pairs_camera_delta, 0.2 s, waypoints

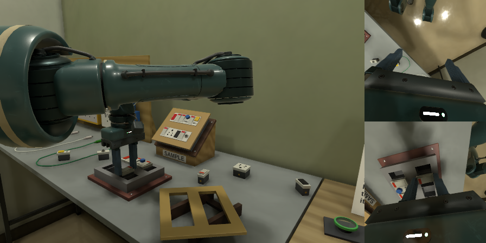R -158 128 676, 1 97 23, -63 18 -75, 41. L -588 -54 618, 0 98 22, -100 0 -1, 110. Base. Camera 1116, 0 -97 -22

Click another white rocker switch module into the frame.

R: position x=+2 y=+21 z=+1 rotation rx=-0.6 ry=+0.0 rz=+0.2 grip=-10 | L: position x=+1 y=+0 z=+1 rotation rx=-0.1 ry=+0.0 rz=+0.1 | base forward=+0 left=+0 turn_left=+0.0
